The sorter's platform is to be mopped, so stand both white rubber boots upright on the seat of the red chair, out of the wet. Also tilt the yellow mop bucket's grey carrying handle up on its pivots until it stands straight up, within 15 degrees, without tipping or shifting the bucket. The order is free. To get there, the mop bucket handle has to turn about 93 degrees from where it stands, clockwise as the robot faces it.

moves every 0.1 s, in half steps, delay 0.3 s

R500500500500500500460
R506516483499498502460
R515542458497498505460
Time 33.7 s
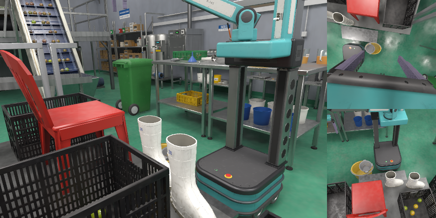C516 R430445651500600500437500578128e452386645

R522564438496496509500
R526572430498496510500
R527574427496496509460
R526574424496496509467
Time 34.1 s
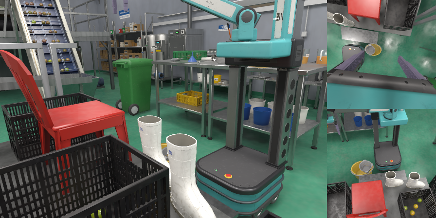C516 R432451645497600499436499577122e455390642

R527574422496496509500
R529572423494496508500
R530572421495496506500
R529570423495498506500
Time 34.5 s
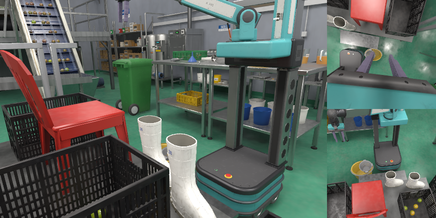C516 R438468629490599497434496575057e467405629

R530568421496500505500
R531566419496500505500
R531568419496500505500
R532568418494500504500
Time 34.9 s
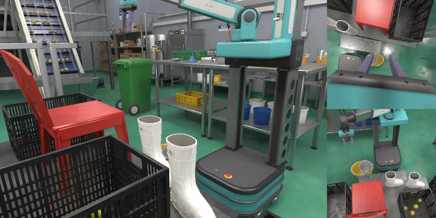C516 R444483613484599493433495574057e478420617

R533566418
R532564420497500503500
R532566420496500505500
R533566418495500502500
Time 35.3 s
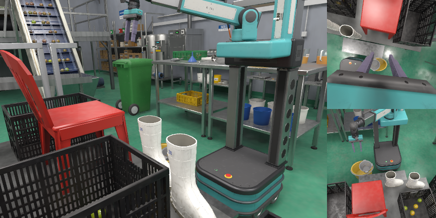C516 R451498595481598490433495574057e487434603

R533564418495500502500
R533564418495500502500
R533566418495500502500
R533564418495500502500
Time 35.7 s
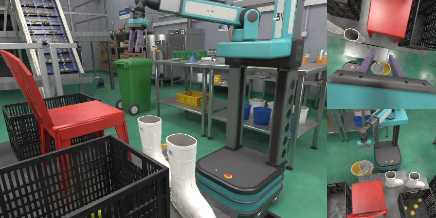C516 R458513577479597487433496574057e496447590

R535564419496500505500
R535564419496500505500
R537564420495500502500
R537564420495502502500
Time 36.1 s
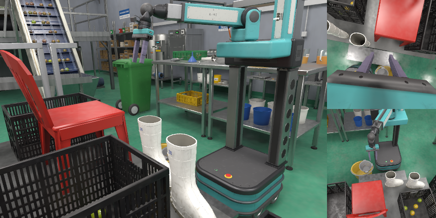C516 R466527559477596484434497575057e505460577

R537564420494502504500
R540562419494500504500
R543562421494500504500
R544562423493500506500
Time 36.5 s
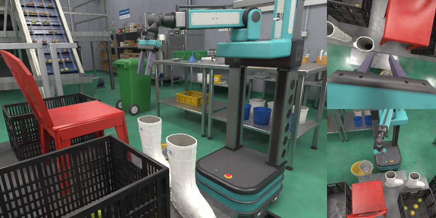C516 R473541542475595482435497576057e514472565

R544564423493500506500
R545566426494502504500
R539570430494502504500
R533578434494500504500
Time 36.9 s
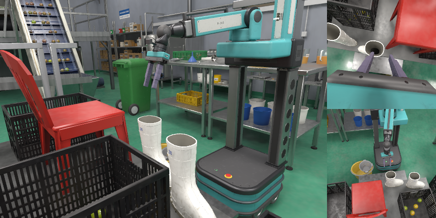C516 R483555525471593478435498576057e524484553

R519582445496500505500
R506584459497500503500
R498562475
R498526490
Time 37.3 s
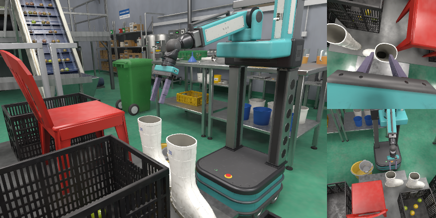C516 R490571510467591475436498577057e533498542

hold
R502498501
hold
R497520497
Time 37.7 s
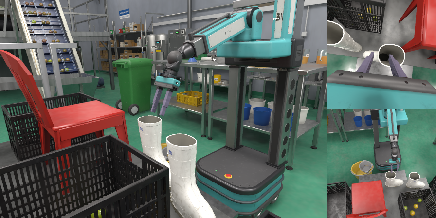C516 R490581505466590474436499577057e533509537

R492550490500502500500
R486570483
R484576482500502500500
R486568487
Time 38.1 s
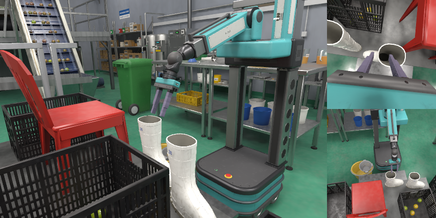C516 R490584505467590474436499577057e533511537

R489556490
R492536494
hold
hold
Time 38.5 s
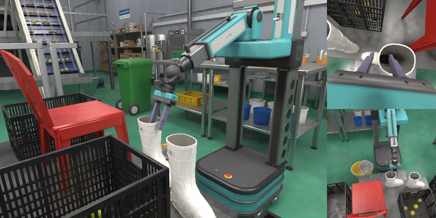C516 R487600502466590474437499578057e529524533

R502498501500500500460
R500500500500500500460
R500500500500500500460
hold
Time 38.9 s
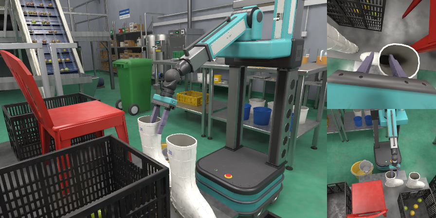C516 R486603501466590474437499578057e528528532

R500500500500500500460
R500500500500500500469
hold
hold
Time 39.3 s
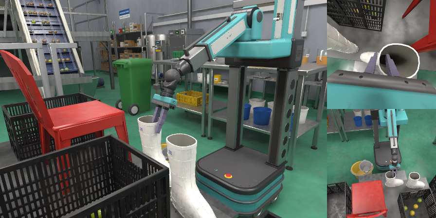C516 R487603501466590474437499578026e528528532

R497500501
hold
hold
hold
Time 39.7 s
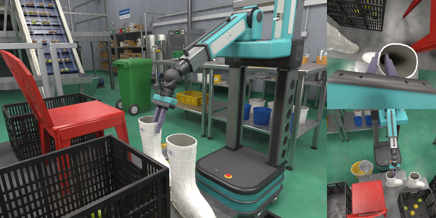C516 R487603501468591473437501578023e528528533

hold
R499468502
R499434502
R500408500
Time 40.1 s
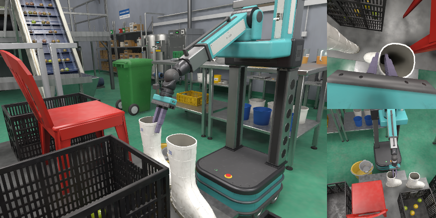C516 R487603501467591473437500577021e527528533

R500404500
R500436500
hold
hold
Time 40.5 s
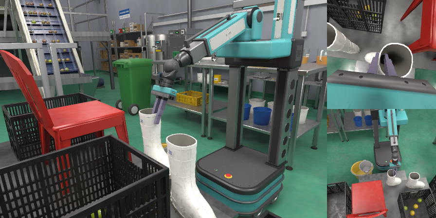C516 R486589501467591474437499577020e528518533

hold
R497456512
R492416523
R485402537
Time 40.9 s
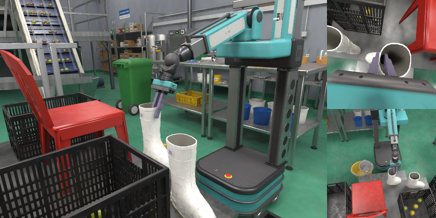C516 R486584501466590474437499578019e529512533

R481408546
R477410555
R476412557
R476412557499500502500
